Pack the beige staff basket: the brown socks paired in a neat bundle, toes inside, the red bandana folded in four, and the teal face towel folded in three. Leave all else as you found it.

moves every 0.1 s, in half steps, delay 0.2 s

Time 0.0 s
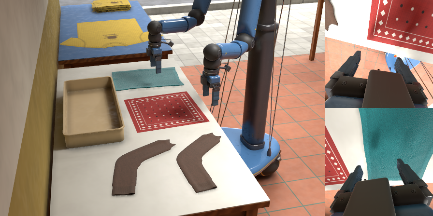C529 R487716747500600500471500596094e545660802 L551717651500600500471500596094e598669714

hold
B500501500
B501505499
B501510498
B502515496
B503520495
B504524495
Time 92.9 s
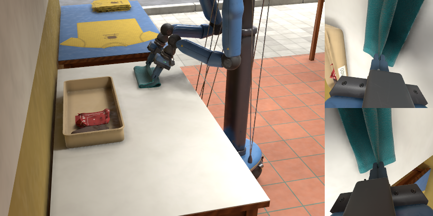C529 R475728793448585490417447484004e578681826 L484727740448585490583553515004e582689707

R504504501
hold
hold
hold
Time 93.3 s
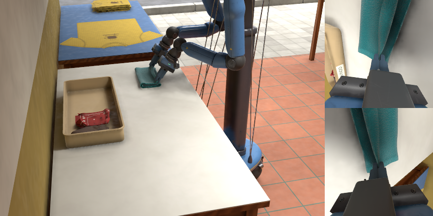C529 R478730793444582489419443485004e585677830 L487730740444582489581557515004e586689703

R500500500500500500531 L500500500500500500531
hold
hold
hold
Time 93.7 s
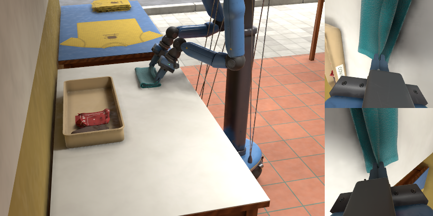C529 R478730793445583489419444485004e585678830 L487730740445583489581556515004e586689703

hold
hold
hold
hold
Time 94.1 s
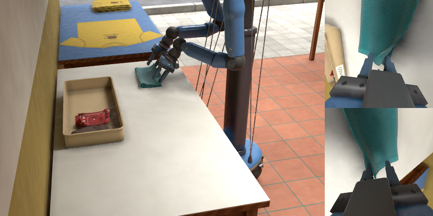C529 R478730793444583489419443485035e585678830 L487730740445583489581556515035e586689703

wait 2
R503498500 L503500500
R516494503 L517494502
R527488505500500497500 L529488507501500498500
R528482498502500486500 L528482514503500487500
R521480492505500473500 L518480516505500473500
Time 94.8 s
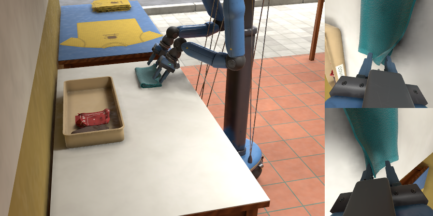C529 R479729794445583489419444485035e586677831 L489729741445583489581556515035e587688702

R502484486506500466500 L498484517508500464500
R485490481508500464500 L481488515506500463500
R479492484506500468500 L478492510505500470500
R485494490504500477500 L485494505503500479500
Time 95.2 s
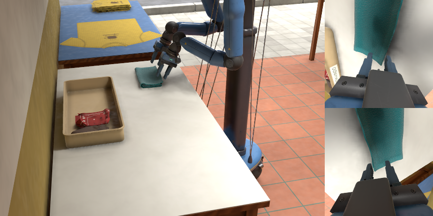C529 R484725792459591492411458483035e580680829 L493726744459591493590541517035e582689706

R495494493 L495496503501500490500
hold
R503498500500500500500
hold
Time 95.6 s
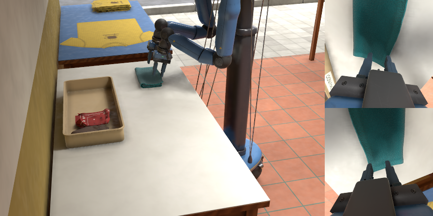C529 R480724790475597495405475482035e567686823 L489724745475597495595525518035e571689712

R497504500500500500515 L498502499500500500515
R498518499500502500500 L498516499
R501530498 L501530498500502500500
R504538498500502500500 L506538500
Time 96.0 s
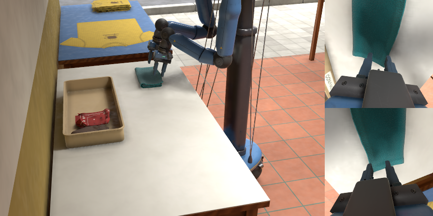C529 R481724790475597495405475482035e567686823 L489724745475597495595525518035e572689712

R504540498 L507540498500502500500
R503532500500502500500 L504534498
R501522498 L501522498
R500512500 L500512500
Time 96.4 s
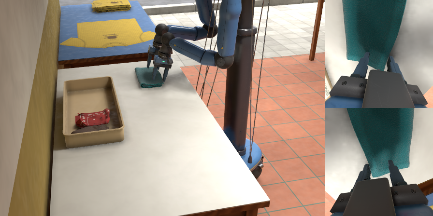C529 R481732789475597496405475484050e568685824 L490732745475597495595525516050e574689711

R500504500 L500504500
hold
L500504500500502500500
hold
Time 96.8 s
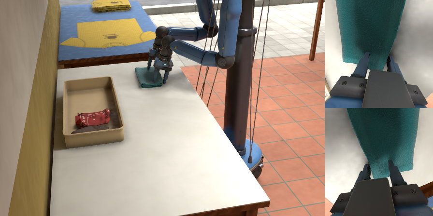C529 R481735789475597496404475484050e568685824 L490735745475597495595525516050e574689711

L500504500500500500500
R500504500500500500460 L500504500500500500460
R500504500500500500460 L500504500500500500460
R500504500500500500460 L500504500500500500460
L498502499500500500490
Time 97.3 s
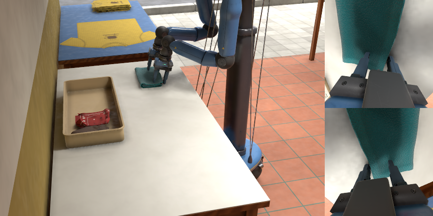C529 R481735789475597496404475484050e568685824 L490735745475597496596525515047e574689711

R500502500500500500490 L500502500500500500490
R502500501500500500490 L500502500500500500493
R502502501500500500493 L501502498500500500494
R500502500500500500490 L500502497500500500491
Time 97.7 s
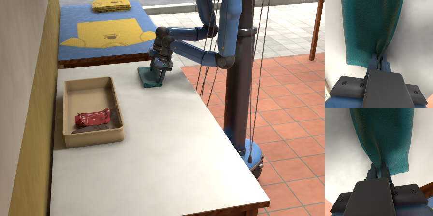C529 R481735789475597496404475485018e568685824 L490735745475597496596525515012e575690710

R498502499500500500490 L498502499500500500490
R500500500500500500490 L500502500498500499492
R500502500501500498494 L500502500498498499490
R499502502501500498491 L500500500500498500490
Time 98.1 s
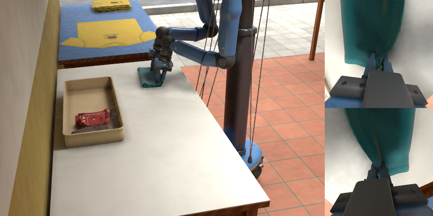C529 R481735789475597496405474485016e569685825 L490735745475597496596525515020e575689710

R499502502500500500492 L500502500500500500490
R502502501500500500494 L500502500
R502502501500500500494 L500502500500500500494
R500502500500500500494 L500502500501500498494
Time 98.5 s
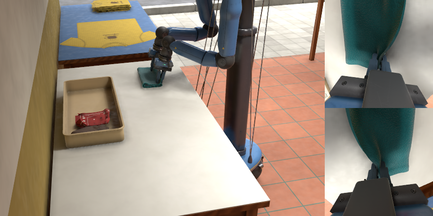C529 R481735789475597496405474485011e569685824 L490735745475597496595526516012e575689710

R500502500501500498494 L501502498500500497494
R500502500501500498495
R500502500498500499495 L500502500500500500495
R502502501498500499495
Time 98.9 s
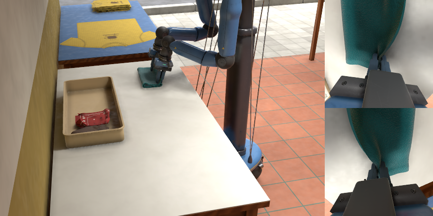C529 R481735789475597496405475485011e569685825 L490735745475597496595525516009e575689711

hold
L501504498
R499504502
L500504500
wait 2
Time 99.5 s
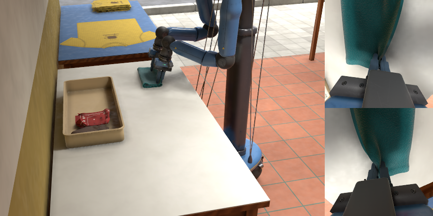C529 R481735789475597495404475485011e569685824 L490735745475597496595526516008e575689710

R492486501 L493488499
R483466498 L484466497
R471444496 L473442495
R463424494 L463424494
R460414494 L460416494
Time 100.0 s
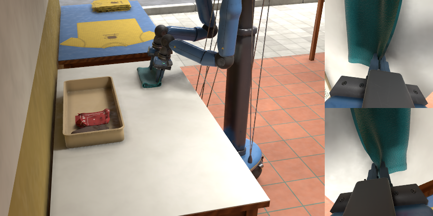C529 R480732789476597495404475485011e567686823 L489732745475597496595525516008e573690711

R458412493502500501500 L460414491
R454416486499500507500 L454416486499500504500
R446422477498500511500 L446420477499500510500
R438434464495500514500 L439434463501500511500
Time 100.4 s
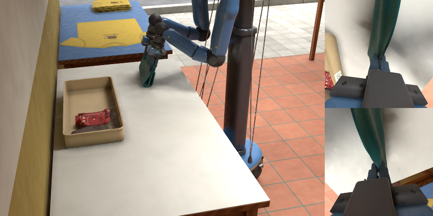C529 R471714787475597496404475485011e554689817 L480714743475597496595525516008e562688716

R433448452494498516500 L433448452499500510500
R430466441498498511500 L431466442496498507500
R428480437 L428480437495498506500
R428488434502500504500 L428488434496498507500
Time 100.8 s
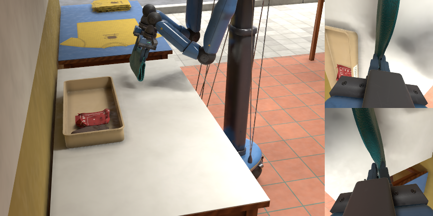C529 R458699780466594493408465485010e538689811 L467699736468595496593532516008e550686718

R429490432500500506500 L429490432496500510500
R432490432499498510500 L430490431497500513500
R430490431497498513500 L430490431497498513500
R429492432497498513500 L432490432497498513500
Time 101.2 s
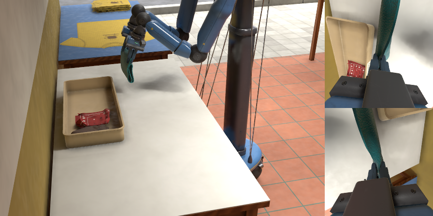C529 R442696765463593494409462485010e522686801 L451696721463593494591537516008e540682715

R426492433498498514500 L429490432498500514500
R428492431498500514500 L428492431498500514500
R428492431495500514500 L428492431497498513500
R428490431495498514500 L429490432497498513500
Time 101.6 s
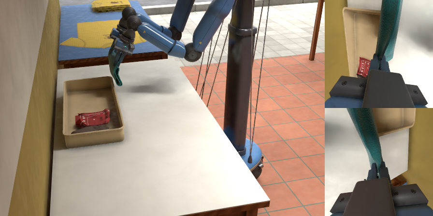C529 R426694750455589492413454484010e511681792 L435694706455589492587546516008e532679710

R429490432498498514500 L429488432498498514500
R429492432498500514500 L429488432498498514500
R429492432495500514500 L429490432497500513500
R431492434497498513500 L431490434497500513500
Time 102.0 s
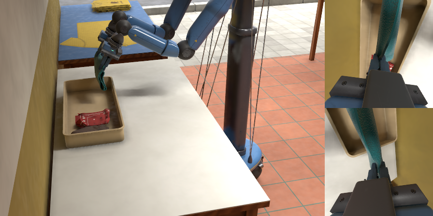C529 R410692735447584490417446484011e501674783 L419692690447584490583554516007e524673704

R435492438497498513500 L435490438498498514500
R449492452498498511500 L450492451498498511500
R465496467499498507500 L465494467498500509500
R482498484499500504500 L482496484
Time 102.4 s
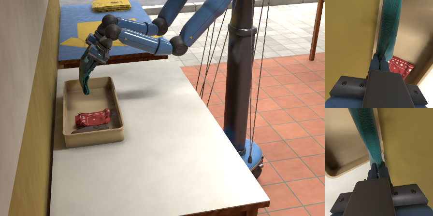C529 R395690720439579488423438485010e492663774 L404690675439579488577562515007e515665698

hold
hold
hold
hold
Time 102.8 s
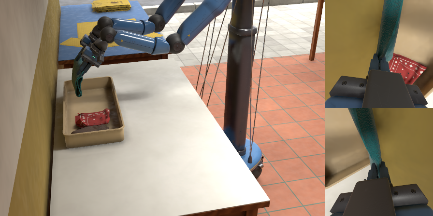C529 R390689715437577487425436485010e489659771 L399689671437576487575565515007e512662696

hold
R499500502 L500500503
R500500503
hold
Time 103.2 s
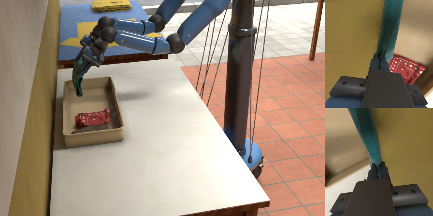C529 R390689715437577487425436485010e489659771 L399690671437576487575565515007e512662696

hold
hold
hold
hold
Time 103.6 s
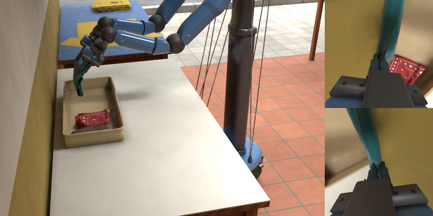C529 R390690716437577487425436485010e489659771 L399690671437576487575565515007e512662696

hold
hold
hold
hold
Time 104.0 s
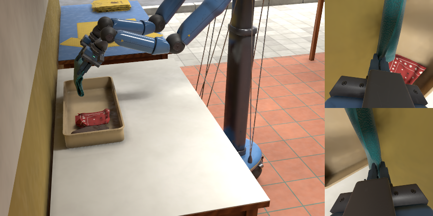C529 R390690715437577487425436485010e489659771 L399690671437576487575565515007e512662696

hold
hold
hold
hold
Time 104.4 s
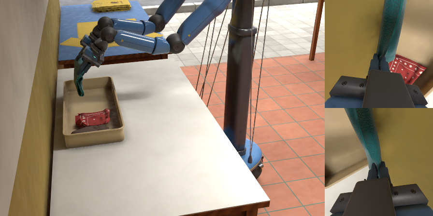C529 R390690715437577487425436485010e489659771 L399690671437576487575565515007e512662696

R496518499 L497518497
R493540496500500500500 L493540496500500497500
R488558495500500497500 L490558494501500496500
R487572494501500496500 L487570494501500496500
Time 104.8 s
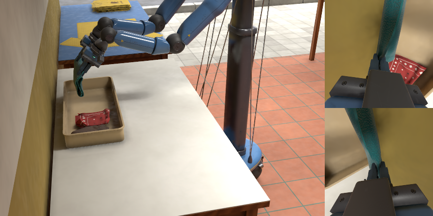C529 R389691715437577487425436485010e489659771 L398691671437576487575565515007e512662696

R495578496502500491500 L494578495502500491500
R507578498502500486500 L507578498502500486500
R529574504504498480500 L530574502504498480500
R550568510507498474500 L549566508504498474500
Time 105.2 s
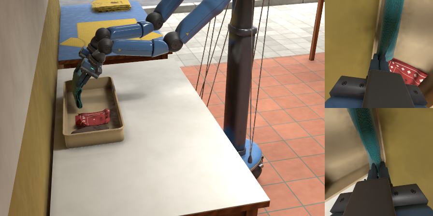C529 R387706714440579488422439485010e486655769 L396707670441580488578561515007e509659695

R562560512507500471500 L559560512505500473500
R563554513504500471500 L563556513507500471500
R555546511503500476500 L557546510506500476500
R543534509503500481500 L543534509503500481500
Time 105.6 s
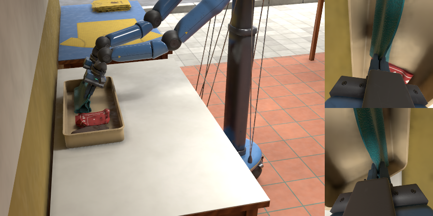C529 R396722716456589491413455482010e484652768 L405722672456589491587545518007e508658695

R536526508505500486500 L534526506502500486500
R529522507503500487500 L529522507502500489500
R516512503 L517512505
L504502501500500497500
